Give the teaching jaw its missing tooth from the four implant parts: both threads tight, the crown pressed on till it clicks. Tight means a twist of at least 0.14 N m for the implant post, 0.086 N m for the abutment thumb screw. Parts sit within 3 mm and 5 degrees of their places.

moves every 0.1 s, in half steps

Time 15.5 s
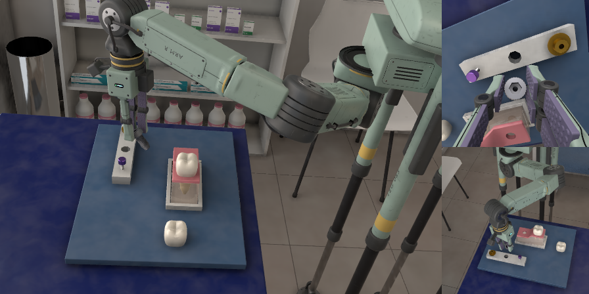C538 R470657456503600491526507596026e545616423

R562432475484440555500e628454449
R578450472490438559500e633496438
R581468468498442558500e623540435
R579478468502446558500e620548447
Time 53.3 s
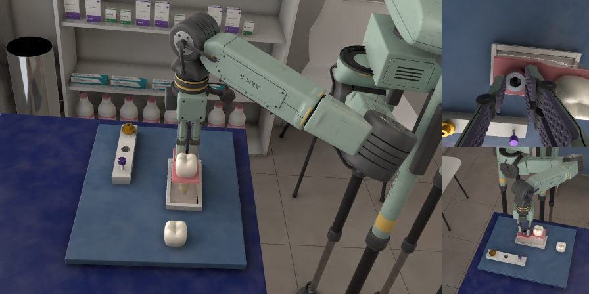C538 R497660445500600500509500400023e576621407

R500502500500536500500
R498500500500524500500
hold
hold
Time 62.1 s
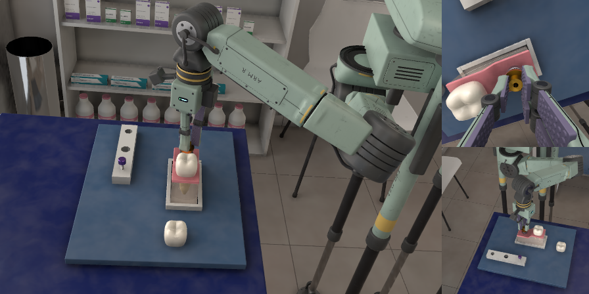C538 R498655445500600500537500593015e575621407

R498506500500532498500e506484504
R500506502500532500500
R500506502500532500500
R500506500500534500500
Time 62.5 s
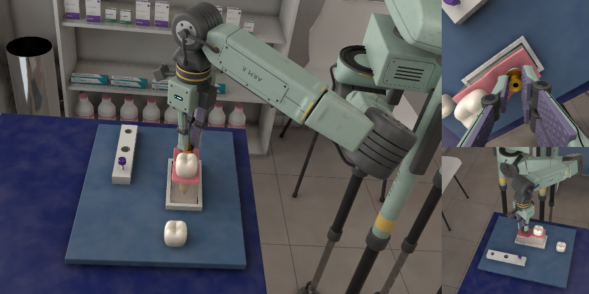C538 R498655445500600500557500582015e576620408

R500506500500534498500
R500506500500532498500e496504500
R500506500500532500500e504492502
R500506500500532500500e510482505
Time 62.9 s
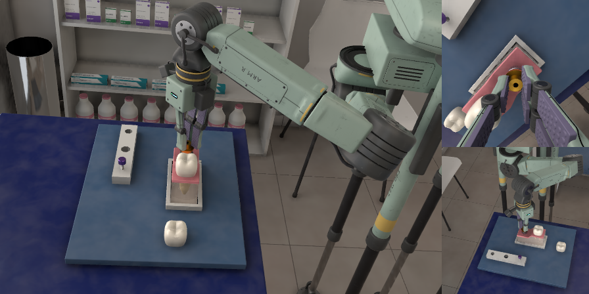C538 R498655445499600500574501567015e575620408

R500506500500532500500
R500506500500532498500
R500506502500532498500
R500506502500532498500
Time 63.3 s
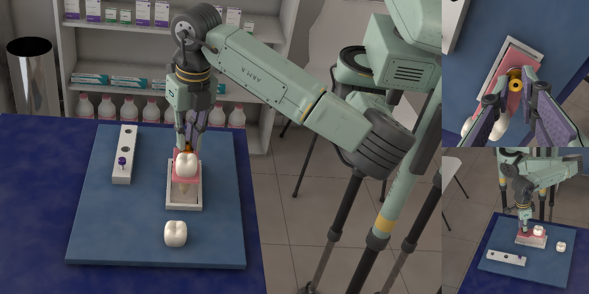C538 R498655445500600500588500548015e575620408

R500502502500520500500
R500498500
hold
hold
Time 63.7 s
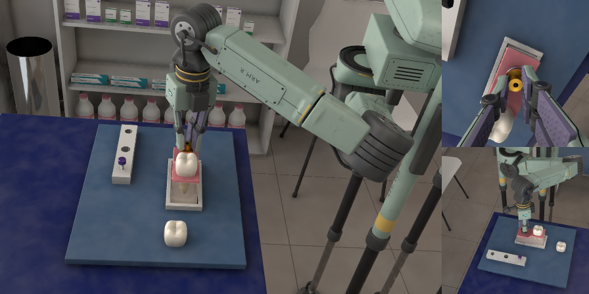C538 R498655445500600500590500543015e575621407

R500500500502482500500
R500502500500468500500
R500504500500474500500
R500506500
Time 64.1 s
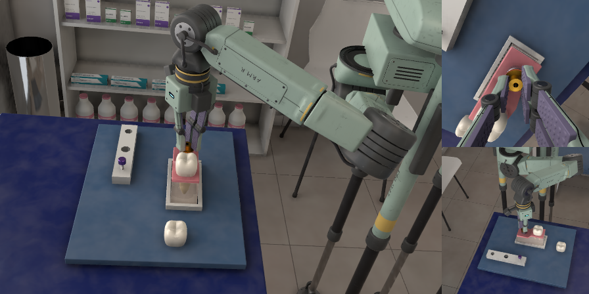C538 R498656445500600500582500557015e576620408

R500506500
R500506500
R500504500
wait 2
R500502500500500500511
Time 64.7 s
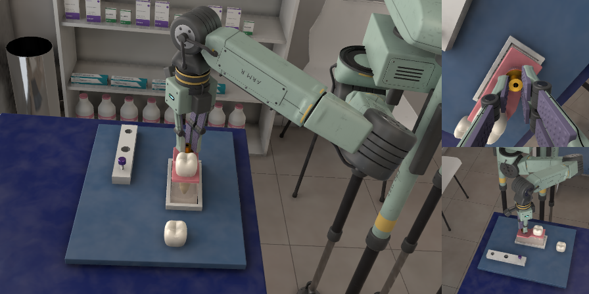C538 R498656445500600500582500557015e576620408

hold
hold
hold
hold
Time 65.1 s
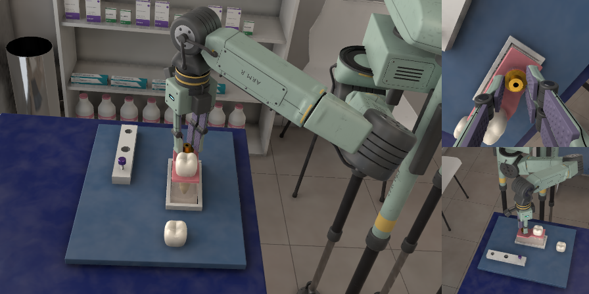C538 R498657445500600500582500557026e576620407

hold
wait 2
R498490500500490500500
R496472500500470500500
R486462499500442500504
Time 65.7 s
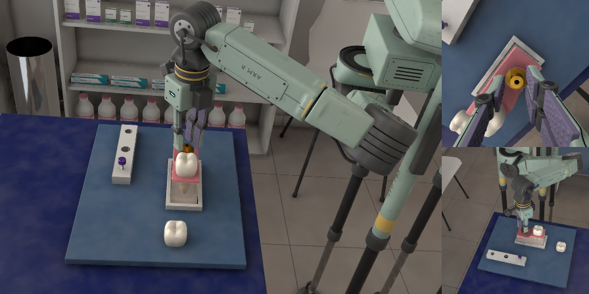C538 R497653445500600500573500568026e576618408

R472466496500412500500e485464519
R462478495500394500500e471480516
R458490495500392500500e467494512
R454494493500390500500e465494513
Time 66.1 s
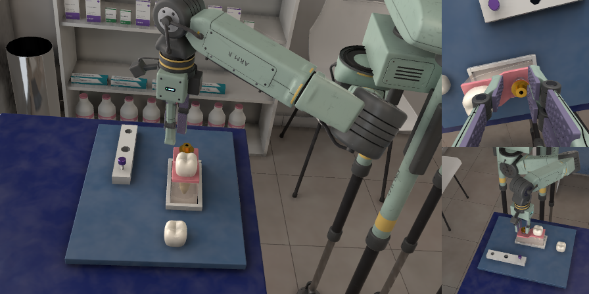C538 R489649444500600500508500600030e571613412

R454498493500388500500e465494515
R454500495498388500500e463500513
R456504495498392500500e467494516
R454508495500390502500
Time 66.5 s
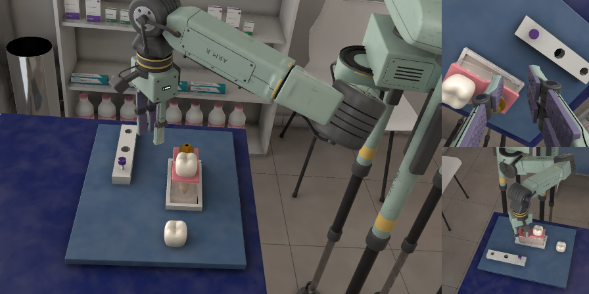C538 R479649443501600500434500575030e563612415

R454512493500388502500
R456512495498388500500e469496518
R458516495498388500500e463508513
R460522495500388502500
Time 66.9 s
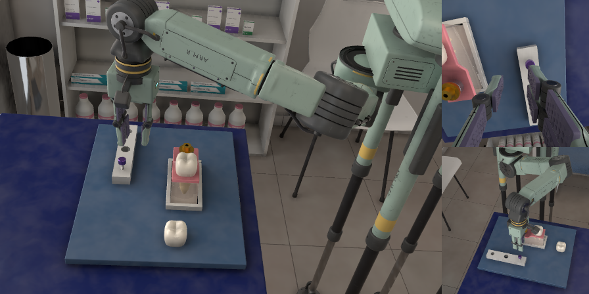C538 R470652442501600500400501503030e556610419

R464528493500388502500e475512506
R474532496500402500500e480520501
R484536499500424500500e488516499
R492526499498450502500
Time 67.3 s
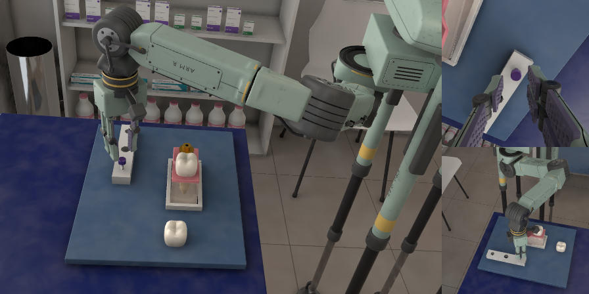C538 R465659441501600500418501443030e552613420

R498510500500478502500
R500502500500494500500
hold
R500500500
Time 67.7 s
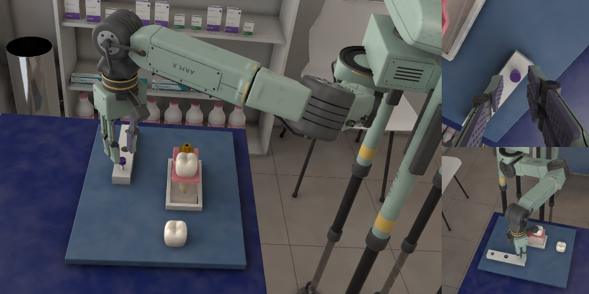C538 R465660441500600500421500438030e552613420

R500506500
R502516500
R502522500
R502520500
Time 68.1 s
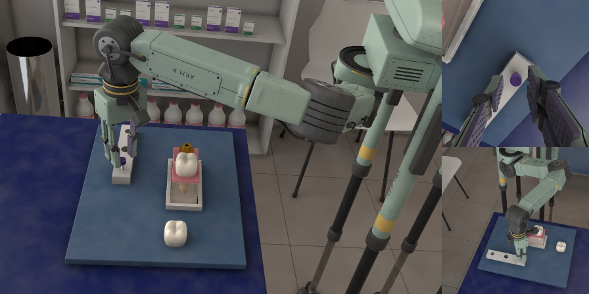C538 R466663441500600500421500438030e552614419

R500516500
R500514500
hold
R500504500
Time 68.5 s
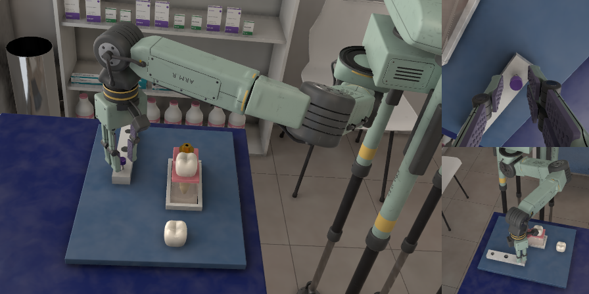C538 R466665441500600500421500438030e552615419

R500500500
R500500500500500500470
hold
hold
hold
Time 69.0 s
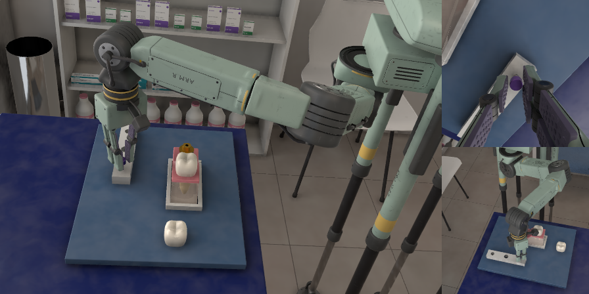C538 R466665441500600500421500438015e552615419

hold
hold
hold
hold
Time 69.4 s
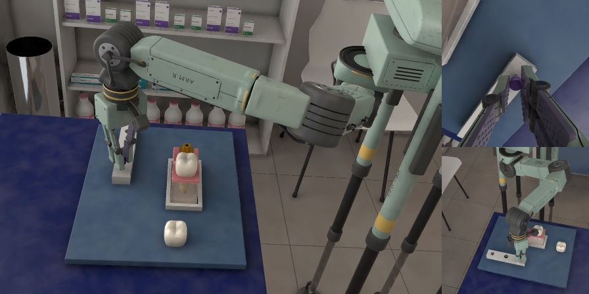C538 R466665441500600500421500438013e552615419

hold
hold
hold
hold
R500474500
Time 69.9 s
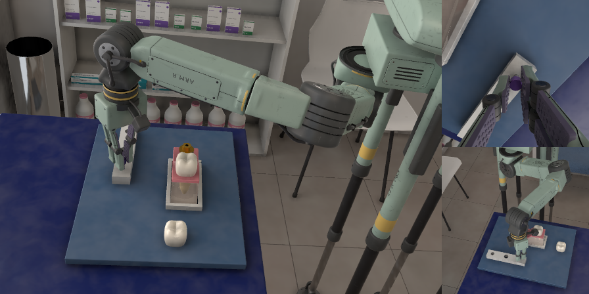C538 R466665441500600500421500438013e552615419

R502444500
R518418503
R536410507
R562416509e543474491
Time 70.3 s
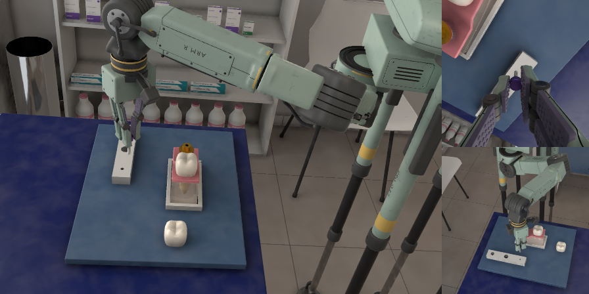C538 R471648442500600500421500438013e555608421

R581432512e548508472
R589456511e551524464
R588474509e551526466
R579488510e550518472
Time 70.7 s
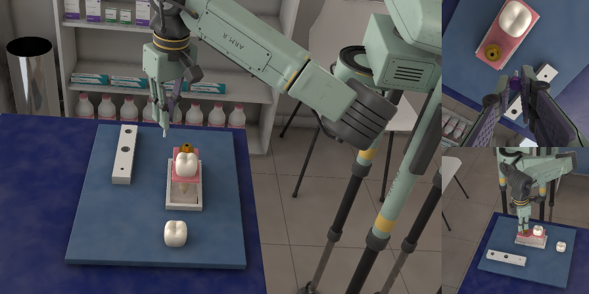C538 R489639444499600499421499438013e566610414

R568500509e546512479
R546514505
R528522502
R512516503
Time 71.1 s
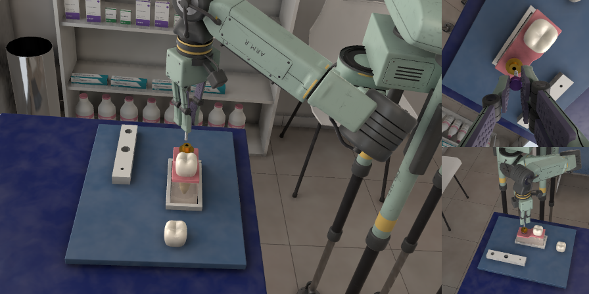C538 R498642445500600500421500438013e574613411

hold
hold
hold
R502510500e508498499
R502518500e512496499
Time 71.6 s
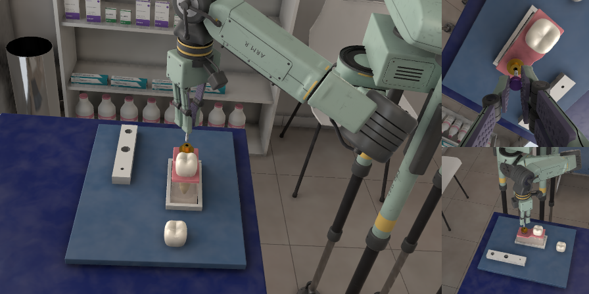C538 R498643445500600500421500438013e575613411

R502518500e510498499
R500514500
hold
hold
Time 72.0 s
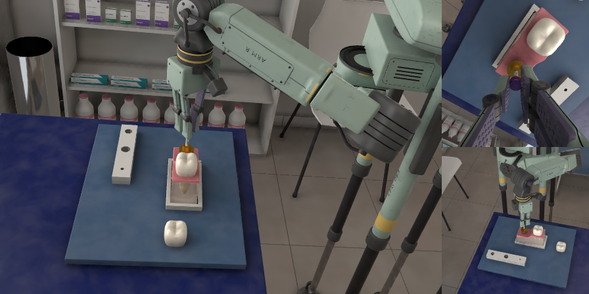C538 R498646445500600500421500438013e576613410

hold
R502510498
R500522498
R500526500
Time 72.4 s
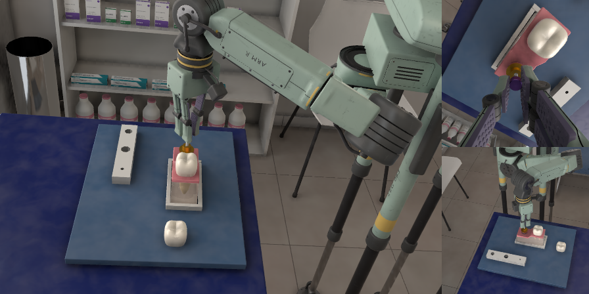C538 R498649445500600500421500438013e576614410

R500522500
R500518500
R500516498
R500514500
